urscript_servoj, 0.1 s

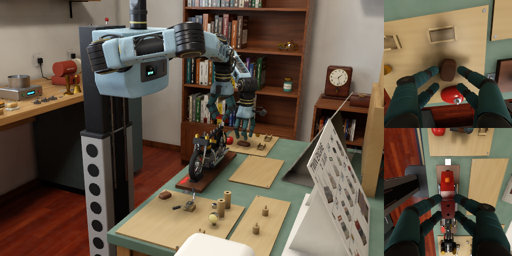R joints 104 -6 -105 92 104 -74 94, 338 102 988, 0 0 -100, 100 0 0, 19, tips 18 -18 131, 19 17 131, -19 19 131, -19 -18 131. L joints 89 73 -119 115 -103 63 -53, 378 309 855, 0 0 -100, -14 -99 0, 32, tips 19 24 131, 19 -24 131, -19 -25 131, -19 25 131. Torso joints 739. Base. Camera 803 -1242 1370, -38 88 -29, 91 40 2
servoj([1.8145, -0.1032, -1.8337, 1.6029, 1.8215, -1.2945, 1.6367]) # right
rq_move(212) # right
set_thumb([0.018, -0.018, 0.131]) # right
set_index([0.019, 0.017, 0.131]) # right
set_middle([-0.019, 0.019, 0.131]) # right
set_ring([-0.019, -0.018, 0.131]) # right
servoj([1.5603, 1.2752, -2.0811, 2.0124, -1.8028, 1.1048, -0.9244]) # left
rq_move(181) # left
set_thumb([0.019, 0.024, 0.131]) # left
set_index([0.019, -0.024, 0.131]) # left
set_middle([-0.019, -0.025, 0.131]) # left
set_ring([-0.019, 0.025, 0.131]) # left
set_torso([0.739])
set_base([0.000, 0.000, 0.0000])

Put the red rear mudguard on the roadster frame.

servoj([1.7867, -0.1186, -1.8571, 1.5962, 1.7930, -1.2634, 1.6473]) # right
rq_move(245) # right
set_thumb([0.018, -0.007, 0.127]) # right
set_index([0.019, -0.002, 0.123]) # right
set_middle([-0.019, 0.000, 0.123]) # right
set_ring([-0.019, 0.002, 0.123]) # right
rq_move(180) # left
set_index([0.019, -0.024, 0.132]) # left
set_base([0.000, 0.000, -0.0003])
